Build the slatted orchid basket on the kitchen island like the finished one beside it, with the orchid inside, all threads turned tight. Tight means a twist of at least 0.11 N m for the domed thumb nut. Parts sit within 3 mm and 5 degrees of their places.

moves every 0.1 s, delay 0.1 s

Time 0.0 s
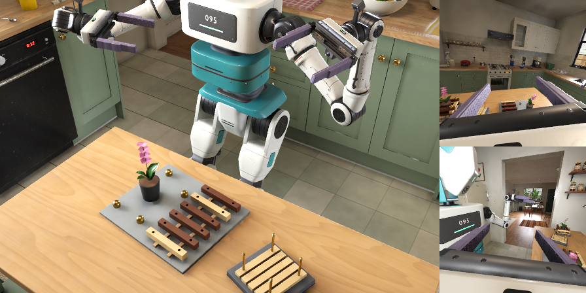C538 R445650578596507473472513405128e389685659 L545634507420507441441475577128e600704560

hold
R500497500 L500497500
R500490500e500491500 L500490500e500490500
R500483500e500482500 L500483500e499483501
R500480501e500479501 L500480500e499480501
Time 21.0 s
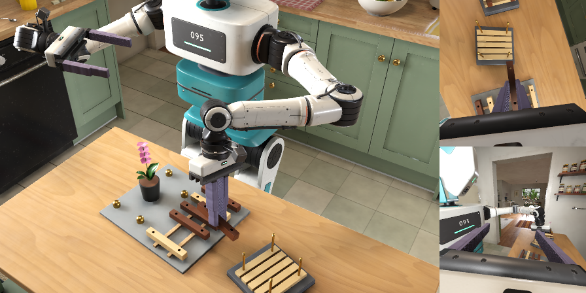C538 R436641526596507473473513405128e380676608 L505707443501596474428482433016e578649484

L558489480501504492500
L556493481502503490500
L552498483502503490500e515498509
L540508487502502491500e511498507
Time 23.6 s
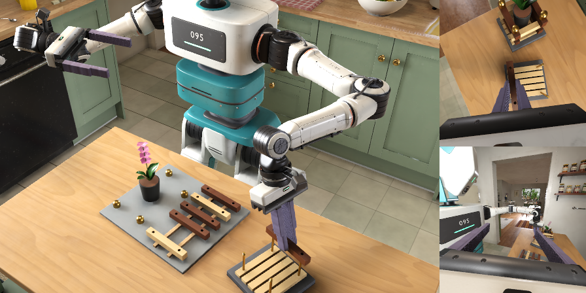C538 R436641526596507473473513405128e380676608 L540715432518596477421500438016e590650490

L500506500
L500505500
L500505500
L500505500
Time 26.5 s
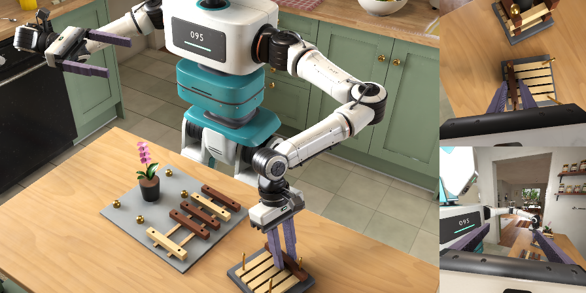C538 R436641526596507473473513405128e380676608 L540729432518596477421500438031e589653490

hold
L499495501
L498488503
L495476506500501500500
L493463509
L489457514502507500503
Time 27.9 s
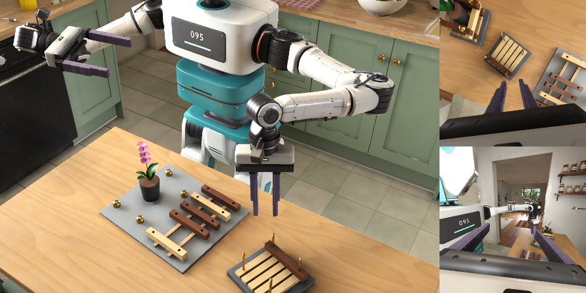C538 R436641526596507473473513405128e380676608 L526705452503599485403507524034e592648492

L486501521505539500500
L486501522504539501500
L486501522504539502500
L486500522505538502500
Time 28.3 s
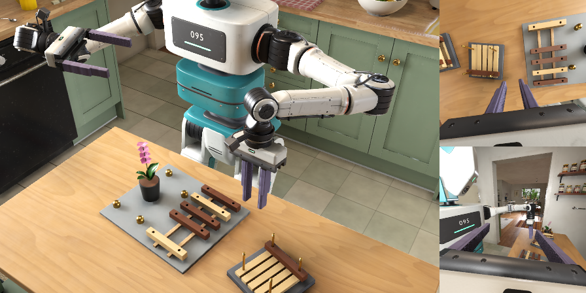C538 R436641526596507473473513405128e380676608 L521705460497600491427504569034e592648492

L486500522504538503500
L487501522504538504500
L487502522503538506500e500499501
L486502522503538507500e499499500
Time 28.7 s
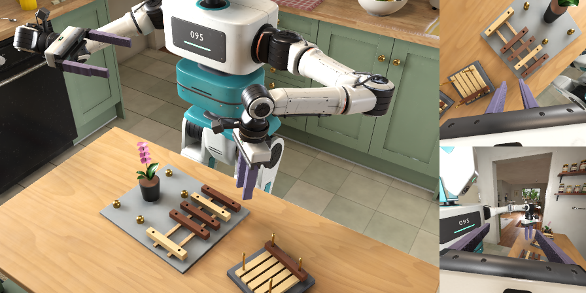C538 R436641526596507473473513405128e380676608 L515705469490600501477497597034e592649492

L487503522502538508500
L487505521502537509500
L487507520501536509500
L487513519500530508500
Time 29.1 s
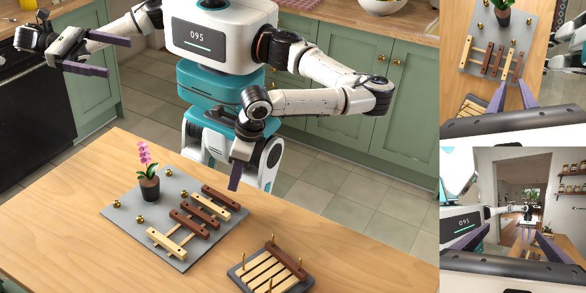C538 R436641526596507473473513405128e380676608 L508707480482597513539495592034e592650492

L488521516500522507500
L491523512500513505500
L494519507500505502500
L496512503
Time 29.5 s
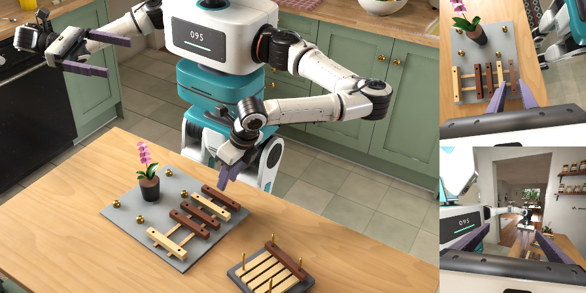C538 R436641526596507473473513405128e380676608 L503715486478596519564500577034e591652491

L498505501
hold
hold
hold
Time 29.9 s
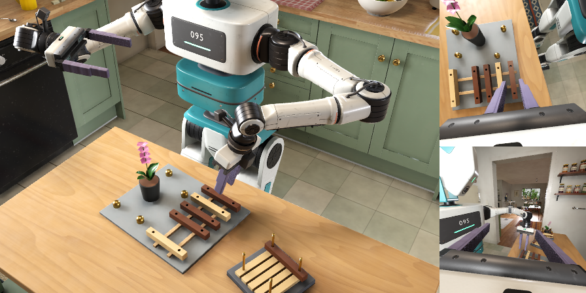C538 R436641526596507473473513405128e380676608 L503718487478596519564500577034e591653491

hold
L500505500
L499511501
L497516503
L496519503e498502498
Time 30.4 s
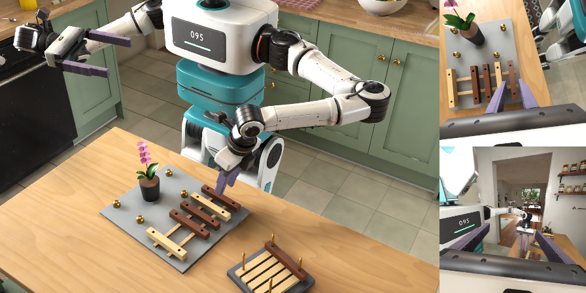C538 R436641526596507473473513405128e380676608 L502721487478596519564500577034e590654491

L496520504e495501497
L496518503
L497514503
L498510502
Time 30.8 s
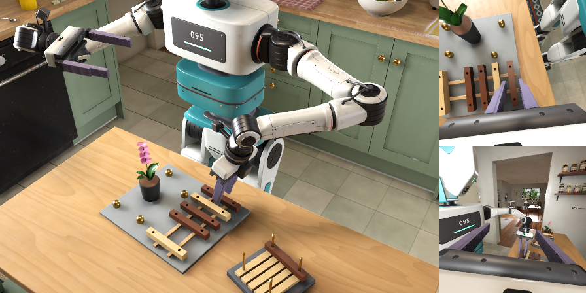C538 R436641526596507473473513405128e380676608 L501729488478596519564500577034e589655490

L499505501
L499502500
hold
L500500500500500500465
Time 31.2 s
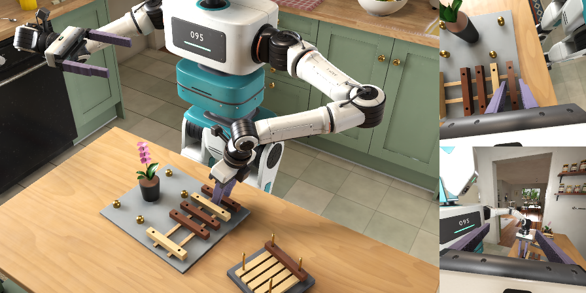C538 R436641526596507473473513405128e380676608 L500731489478596519564500577034e588655490

hold
hold
hold
hold
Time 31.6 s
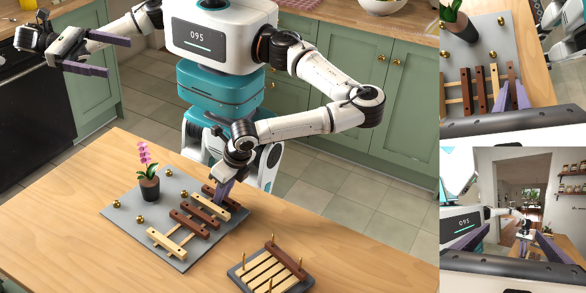C538 R436641526596507473473513405128e380676608 L500731489478596519564500577017e588655489

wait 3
L500491500
L500481499500499500500
L502470493499492498500
L504464486499484495500
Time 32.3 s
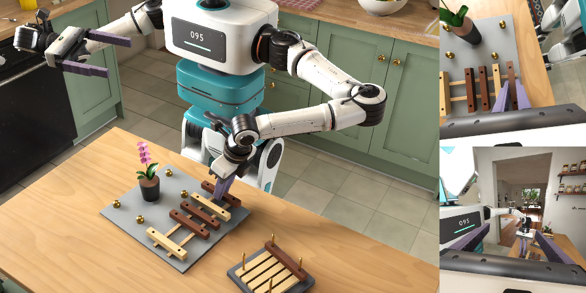C538 R436641526596507473473513405128e380676608 L500725488478596518562500578017e589654490

L506470478498474493500
L507480471497467491500
L508486468496463492500
L509489467495461494500
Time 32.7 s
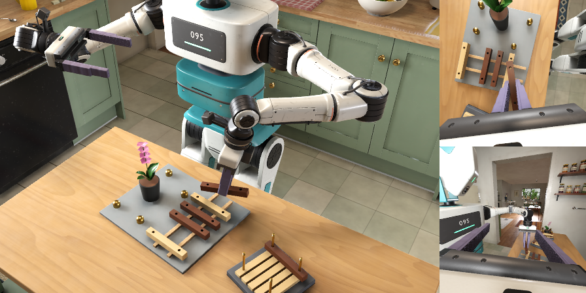C538 R436641526596507473473513405128e380676608 L504713476484599505518498598017e588651489

L510491467495461496500e498493500
L509492466495461498500
L509492466495461500500
L509493466495461501500
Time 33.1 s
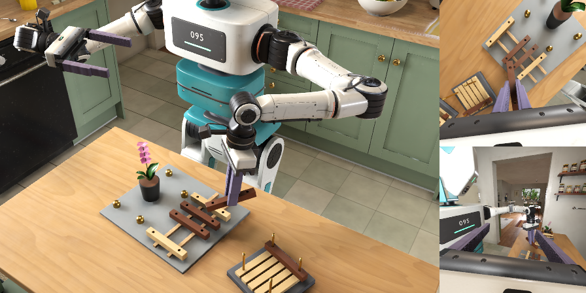C538 R436641526596507473473513405128e380676608 L508709462490599490460505592017e587649489

L509492466496460502500
L509493467497460503500
L509493467497461503500
L509493467498461503500
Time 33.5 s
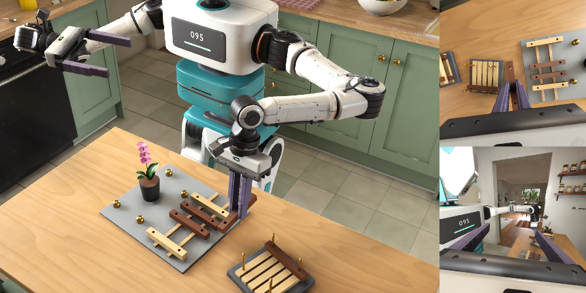C538 R436641526596507473473513405128e380676608 L512706447495598481416506553017e585648487

L510493467499461503500
L510494468498461503500e487494494
L510495468497461503500
L510495468497461502500
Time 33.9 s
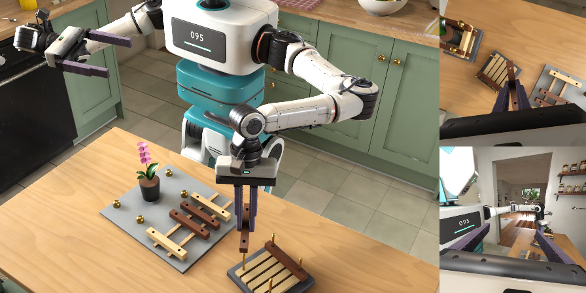C538 R436641526596507473473513405128e380676608 L516703433503597478400502497017e579647485

L511498469497462500500
L510502471496465499500
L508509476495471499500
L507516482496479499500
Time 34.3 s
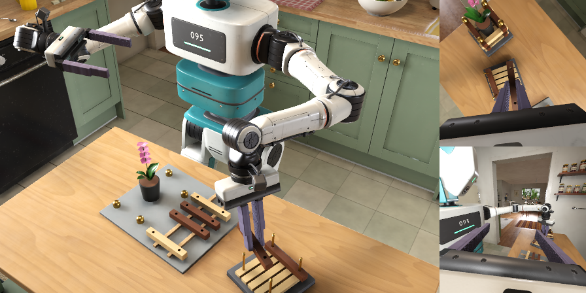C538 R436641526596507473473513405128e380676608 L520704422513597478413501451017e572646482

L504518490497488499500
L501516496
L500509500
hold
